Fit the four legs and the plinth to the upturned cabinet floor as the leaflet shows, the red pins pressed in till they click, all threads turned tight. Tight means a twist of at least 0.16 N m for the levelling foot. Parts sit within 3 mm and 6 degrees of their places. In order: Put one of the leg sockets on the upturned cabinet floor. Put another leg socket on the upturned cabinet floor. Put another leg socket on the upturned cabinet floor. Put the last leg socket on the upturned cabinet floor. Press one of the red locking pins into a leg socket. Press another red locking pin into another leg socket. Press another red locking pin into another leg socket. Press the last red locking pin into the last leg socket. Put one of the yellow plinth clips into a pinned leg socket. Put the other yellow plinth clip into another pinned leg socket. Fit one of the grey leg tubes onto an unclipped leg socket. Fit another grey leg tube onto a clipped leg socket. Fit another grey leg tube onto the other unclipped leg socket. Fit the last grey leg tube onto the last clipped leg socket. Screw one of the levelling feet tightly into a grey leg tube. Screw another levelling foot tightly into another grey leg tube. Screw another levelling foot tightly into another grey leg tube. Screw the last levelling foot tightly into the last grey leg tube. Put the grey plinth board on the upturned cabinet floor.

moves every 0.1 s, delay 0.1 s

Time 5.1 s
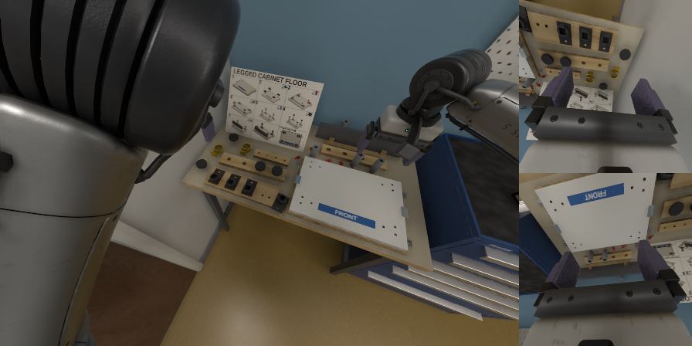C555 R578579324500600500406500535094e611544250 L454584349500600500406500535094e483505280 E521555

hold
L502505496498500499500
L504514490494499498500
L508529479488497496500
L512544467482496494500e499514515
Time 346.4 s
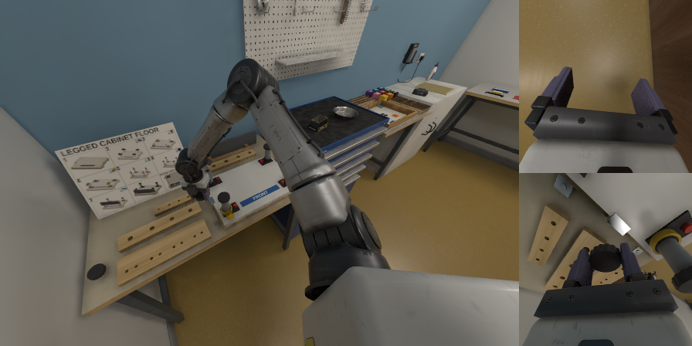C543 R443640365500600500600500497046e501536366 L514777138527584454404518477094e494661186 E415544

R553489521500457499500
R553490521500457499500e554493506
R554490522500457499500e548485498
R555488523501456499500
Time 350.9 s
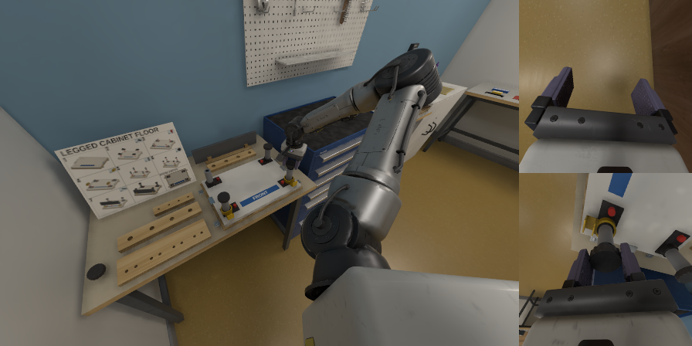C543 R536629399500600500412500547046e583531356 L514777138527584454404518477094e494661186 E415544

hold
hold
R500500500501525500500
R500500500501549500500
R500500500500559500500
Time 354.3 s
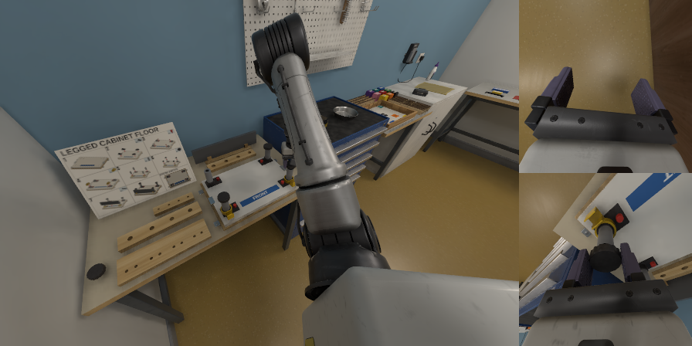C543 R536630399500600501400500497046e512517358 L514777138527584454404518477094e494660186 E415544

hold
hold
hold
hold
R500500500500496500500
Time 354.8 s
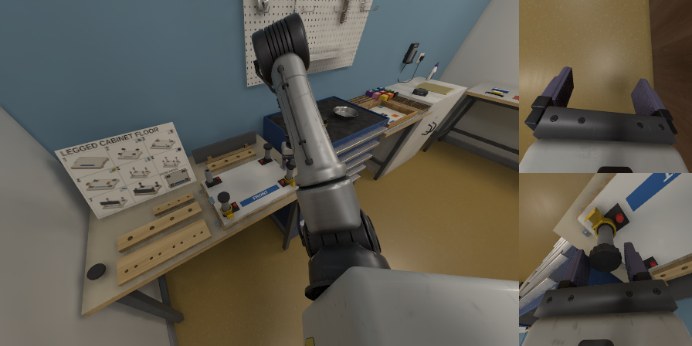C544 R536630399500600501400500497056e512517358 L514777138527584454404518477094e494660186 E415544

R500500500500475500500
R500500500500453501500
R500500501499442501500
R501500501500440500500
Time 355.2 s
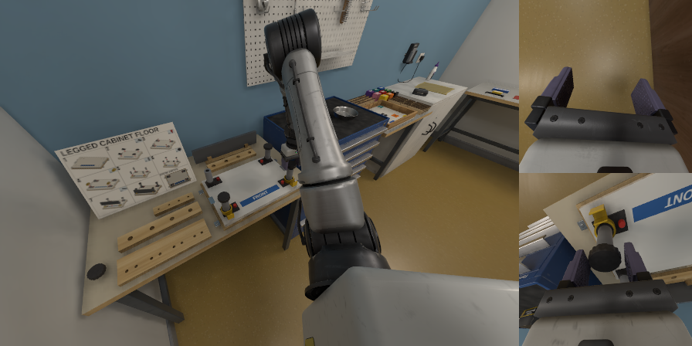C544 R536630399499600500412500453056e517515358 L514777138527584454404518477094e494661186 E415544

R500500501500440500500
R500500500500440500500
R500500500501440500500
R500500500501440500500
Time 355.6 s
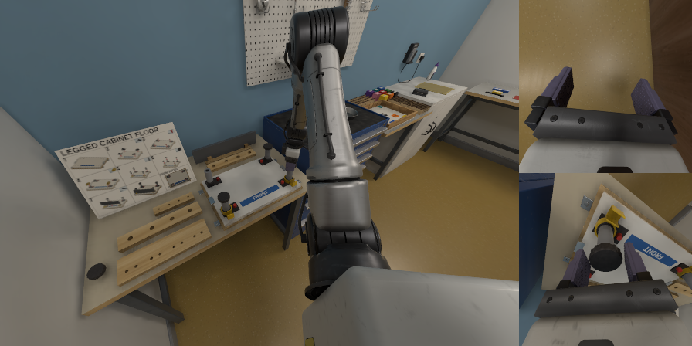C544 R536630399499600500492500400056e532513359 L514777138527584454404518477094e494660186 E415544

R500500500500441500500
R500500500500441499500
R500500500500440500500
R500500500500440500500
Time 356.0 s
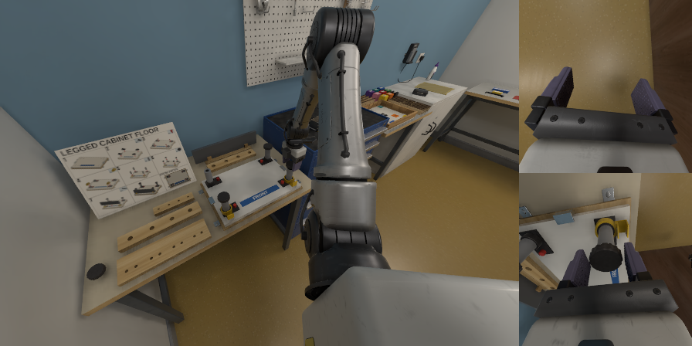C544 R536630399500600500564500423056e539513359 L514777138527584454404518477094e494660186 E415544

R501500500501441500500e529504500
R500501500501440500500
R500501500500440500500
R500500500500441500500
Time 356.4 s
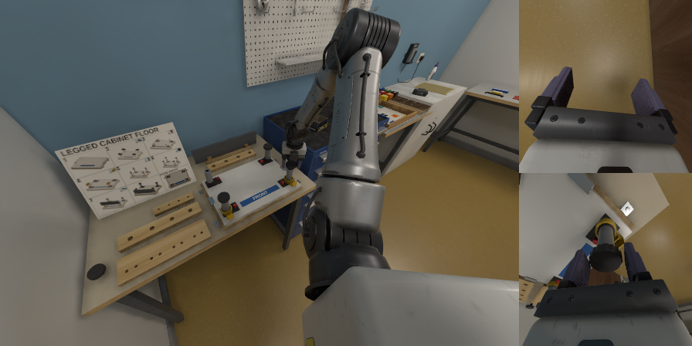C544 R536630399499600500600501501056e551514358 L514777138527584454404518477094e494661186 E415544

R500499500500441500500
R500500500500440500500
R500500500500440500500
R500500500501440500500
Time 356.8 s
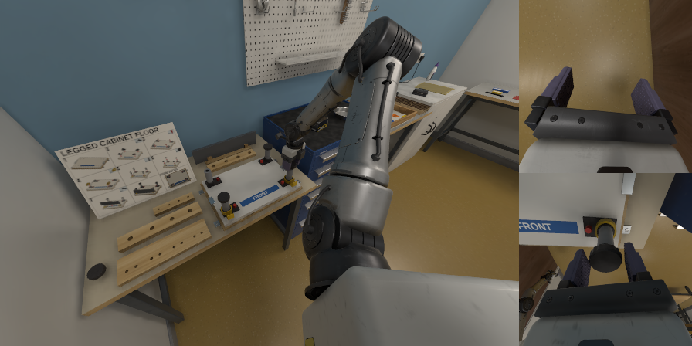C544 R536630399500600500554500584056e566520358 L514777138527584454404518477094e494661186 E415544

R500500500501440500500
R500500500500440500500
R500500500500440500500
R500500500500440500500
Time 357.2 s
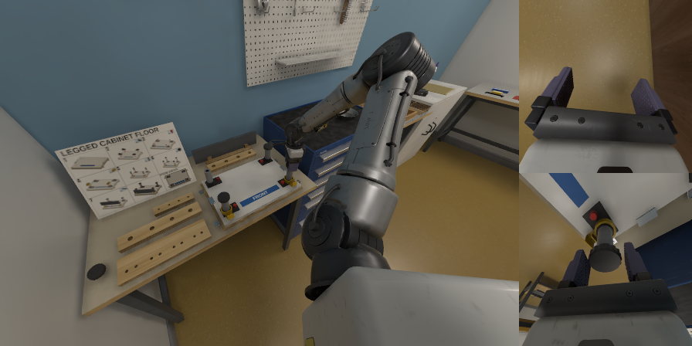C544 R536630399499600500479500598056e574524357 L514777138527584454404518477094e494661186 E415544

R500500500500440500500
R500500500500444500500
R500500500500465500500
R500500500500487500500
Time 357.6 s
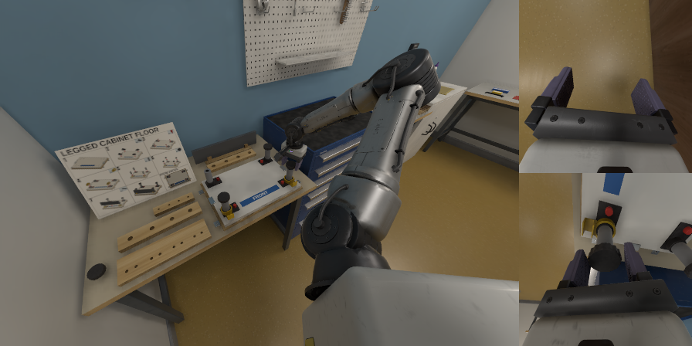C544 R536630399499600500414499551056e582531357 L514777138527584454404518477094e494661186 E415544

hold
hold
R500500500500500500486
hold
hold
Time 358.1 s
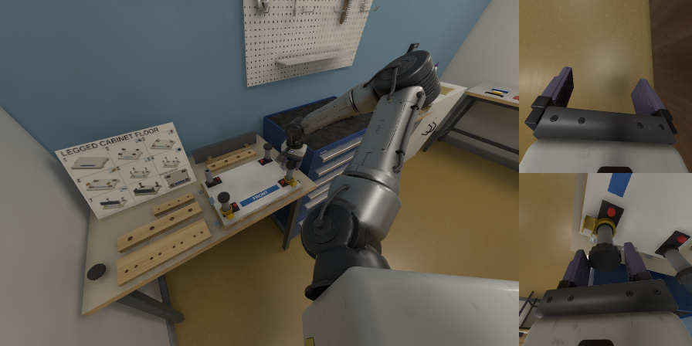C544 R536630399499600500412499547056e583532357 L514777138527584454404518477094e494661186 E415544

hold
hold
hold
R500500500500505500493
R500500500500525500504e495496500
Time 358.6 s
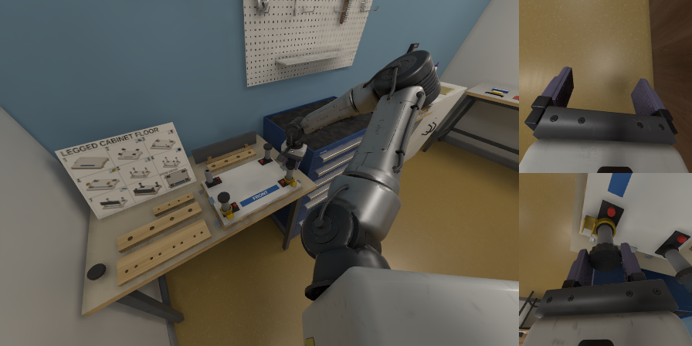C544 R536630399499600500412499547046e583532357 L514777138527584454404518477094e494661186 E415544

R500501500500547500500
R500501500500558500500
R500501500500560500500
R500501500500560500500
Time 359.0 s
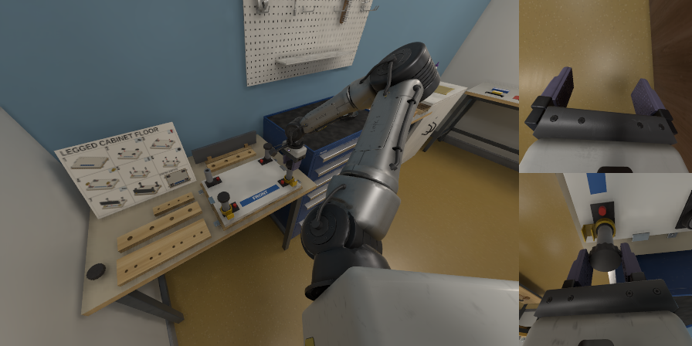C544 R536630399499600500461500592046e576526357 L514776138527584454404519477094e493660186 E415544

R499501500500560500500
R499501500499560500500
R499501500499560500500
R499501500500560500500
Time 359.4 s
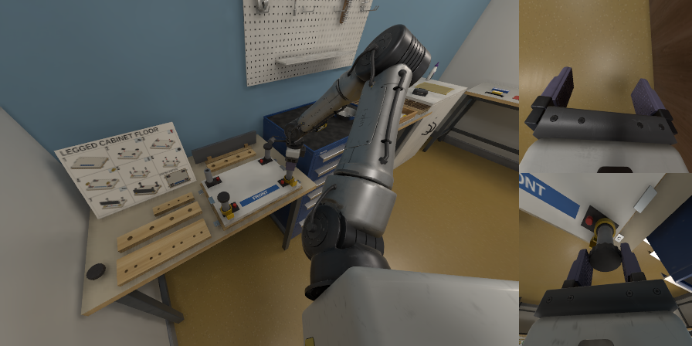C544 R536630399500600500537500593046e568521358 L515776138527584454404519477094e493660186 E415544

R499501499500560500500
R500501499500560501500
R499501500500560501500
R499501500500560500500e476494502
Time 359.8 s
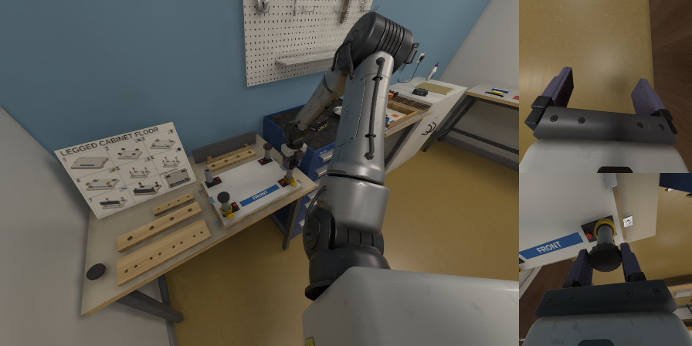C543 R537630399500600500598500520046e553515358 L515776138527584454404519477094e493660186 E415544

R499501500500560500500
R499501500500560501500
R499501500500560501500
R499501500500560500500
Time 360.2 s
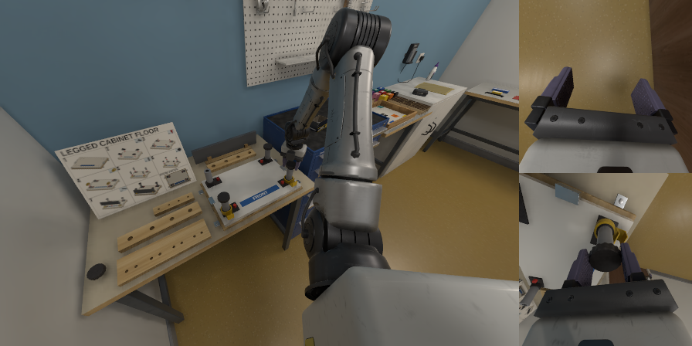C544 R537631399500600500584500445046e545514359 L514777138527584454404518477094e494661186 E415544

R499501501500560500500
R499501501500560500500
R500501501501560500500
R500501501501560500500
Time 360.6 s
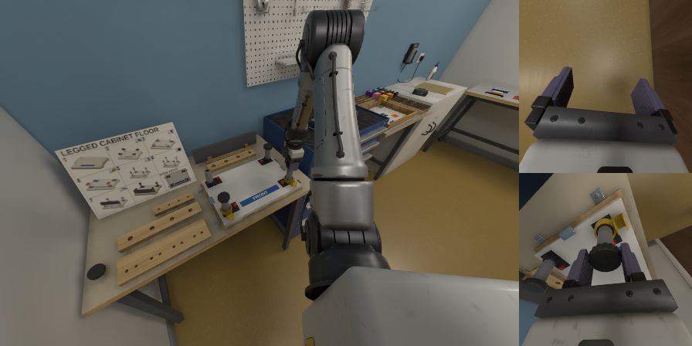C544 R536631399500600499511499401046e534513359 L514777138527584454404518477094e494661186 E415544

R500501501501560500500
R500501501501560500500
R500501500501560500500
R500501500500560500500e474507499
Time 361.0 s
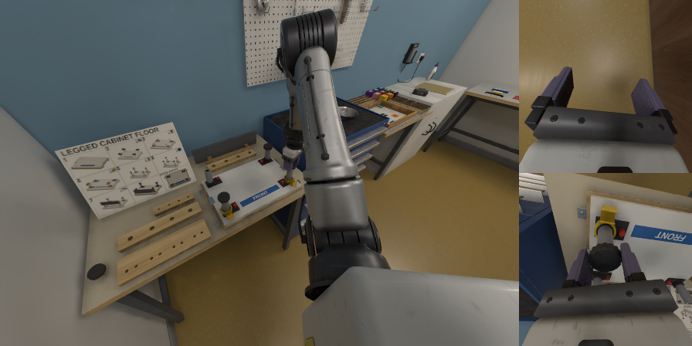C544 R536631399499600500422499437046e520515359 L514777138527584454404518477094e494661186 E415544

R500501500500556499500
R500501500500535499500
R501500500500513500500
hold
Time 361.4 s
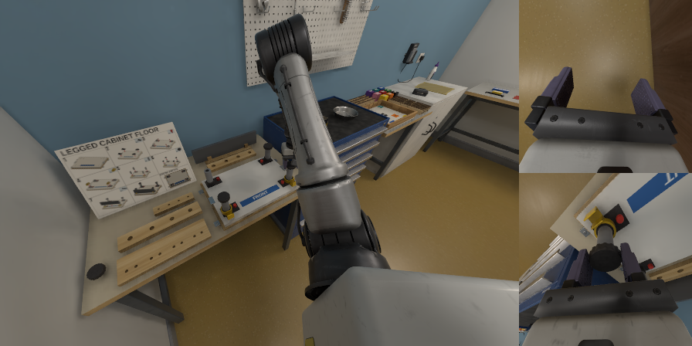C543 R536631399500600500400500495046e513517359 L514776138527584454404518477094e494660186 E415544

hold
R500500500500499499510
hold
hold
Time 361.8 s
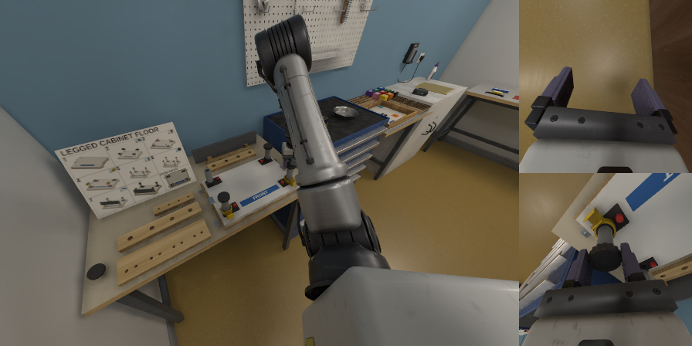C544 R536631399499600500400499497046e513517359 L514776138527584454404518477094e494660186 E415544

hold
hold
hold
R500500500500496500500
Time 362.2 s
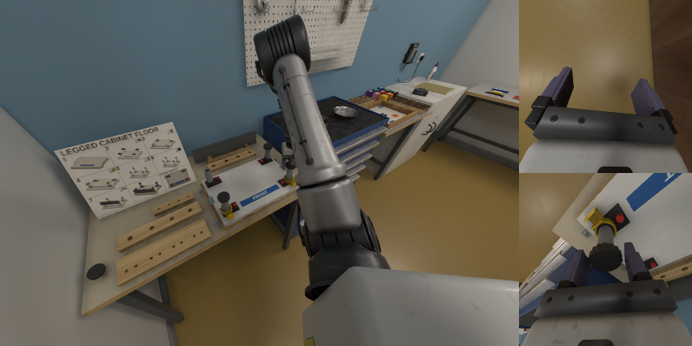C544 R536631399500600500400500497056e512517359 L514776138527584454404519477094e493660186 E415544

R500500500500476500500
R500500500500454500500
R500500500500442500500
R500501500500440500500
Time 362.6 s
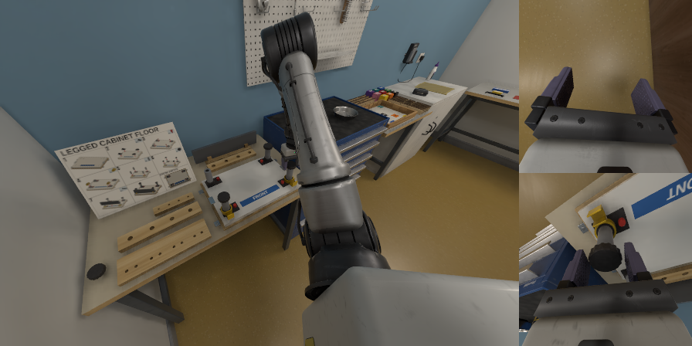C544 R536631399500600500407500463056e517516359 L514776138527584454404518477094e494660186 E415544

R500500500500440500500
R500500500500440500500
R500500500500440500500
R500500500500440500500e528498500
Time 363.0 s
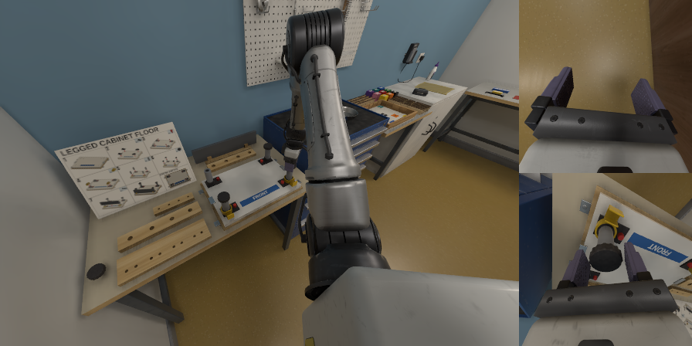C544 R536631399500600500481500402056e531513359 L514776138527584454404518477094e494660186 E415544

R500500500500441500500
R500500500500441500500
R500500500500440500500
R500500500500440500500
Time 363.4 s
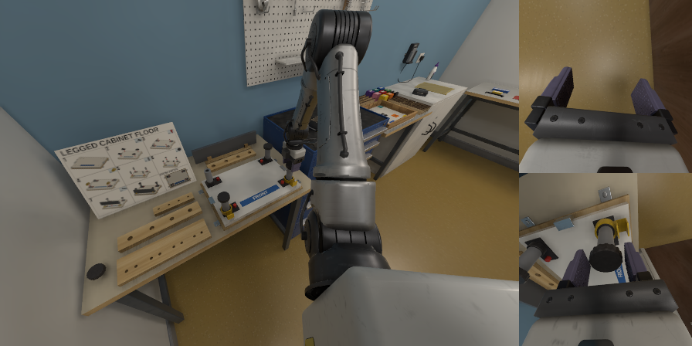C544 R536631399500600500564500423056e542514359 L514777138527584454404518477094e494660186 E415544

R500500500500440500500
R500500500500440500500
R500500500500440500500
R501500500500441500500
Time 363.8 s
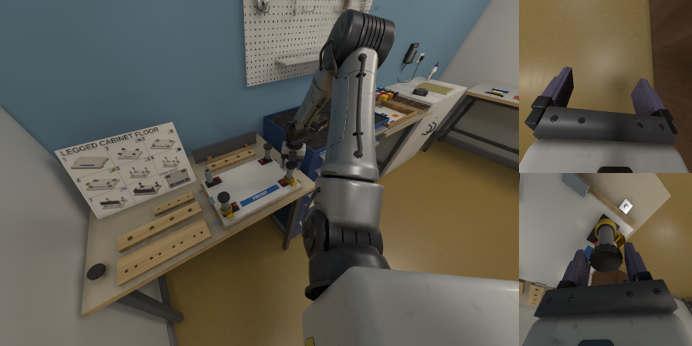C544 R536631399500600500599500490056e551515359 L514777138527584454404518477094e494660186 E415544

R500500500500441500500e532510499
R500500500500440500500
R500500500500440500500
R500501499500440500500
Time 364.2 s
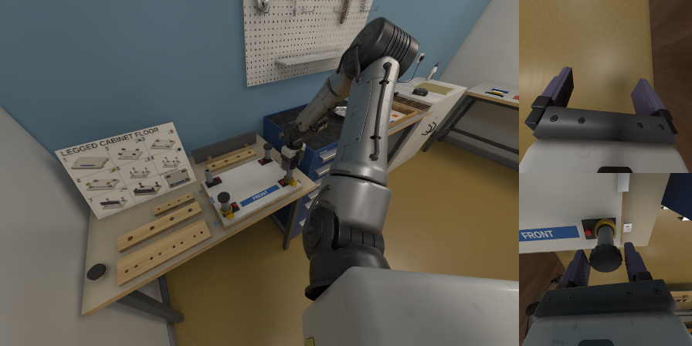C544 R536631399500600500563500578056e566521358 L514777138527584454404518477094e494661186 E415544

R500500499500440500500
R500500500500440500500
R500500501500441500500
R500500500500441500500
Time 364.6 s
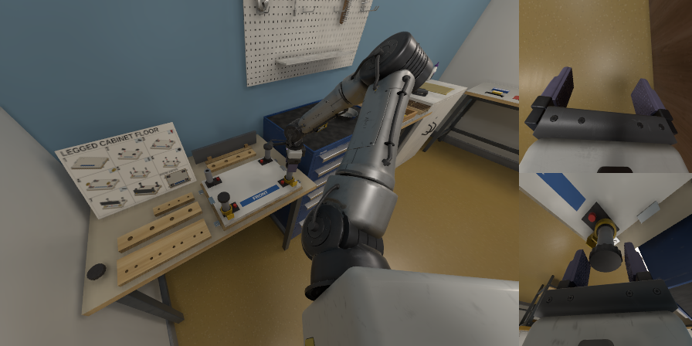C544 R536631399500600500490500599056e574525358 L514777138527584454404518477094e494661186 E415544

R500500500500440500500
R500500500500444500500
R500500500500464500500
hold
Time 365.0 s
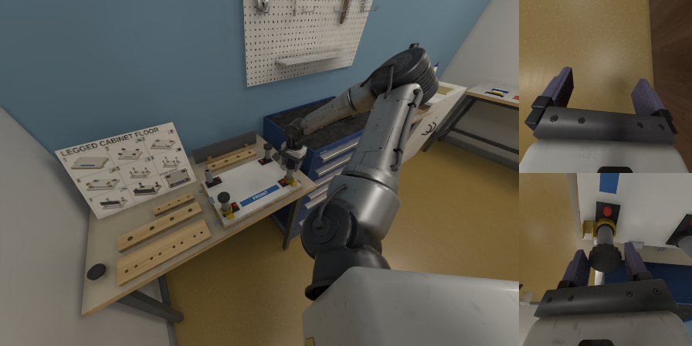C544 R536631399500600500414500552056e583532357 L514777138527584454404518477094e494661186 E415544

R500500500500498500500
hold
hold
R500500500500500500485
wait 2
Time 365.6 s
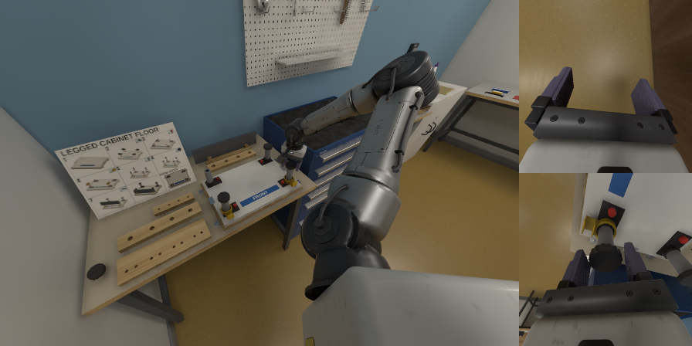C544 R536631399500600500412500547056e583532357 L514777138527584454404518477094e494661186 E415544

hold
hold
hold
R500500500500504500500
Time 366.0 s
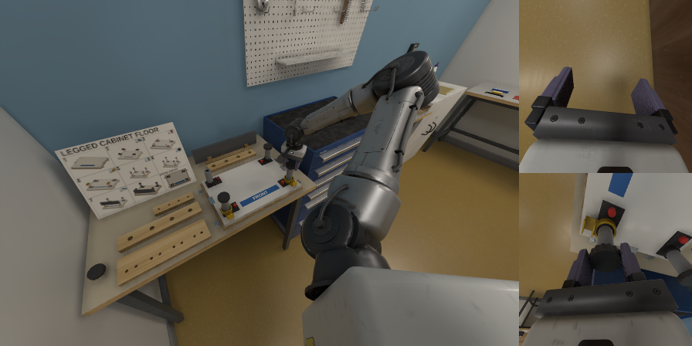C544 R536631399500600500412500547046e583532357 L514777138527584454404518477094e494661186 E415544

R500500500500525500494
R500500500500547500500
R500500500500558500500e485488502
R500500500500560500500
